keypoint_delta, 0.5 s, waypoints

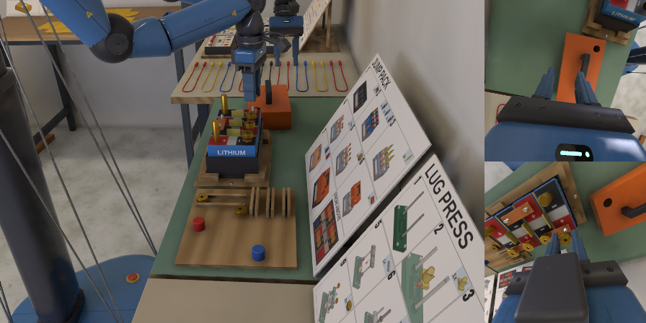R 7 424 1049, 0 100 0, 34 0 94, 25. L 110 410 1247, -1 91 -41, -100 0 3, 40. Base. Camera 570, -2 51 86, 100 4 0

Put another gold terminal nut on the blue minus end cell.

R501526500504499512496499489 L500500500 B500500500
